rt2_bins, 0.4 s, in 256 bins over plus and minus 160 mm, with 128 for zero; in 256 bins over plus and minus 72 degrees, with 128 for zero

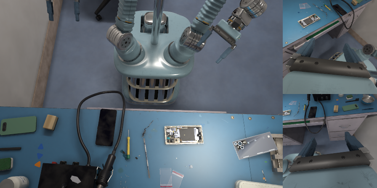R 167 -403 197, 82 2 -57, 7 -100 7, 94. L 293 194 175, 56 -59 -58, -73 -68 -1, 94. Camera 754 -78 930, -34 0 -94, -3 100 1

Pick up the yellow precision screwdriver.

0 128 128 132 128 128 128 0 128 129 132 128 128 128 0
